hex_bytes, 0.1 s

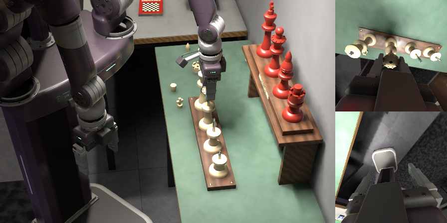R -198 961 910, 0 100 0, -64 0 -77, 94. L 105 996 1216, 0 100 0, 13 0 -99, 43. Base. Camera 1163, -1 66 75, 100 2 0

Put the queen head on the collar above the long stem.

8008008008008008000008028088098008008009B2800800800
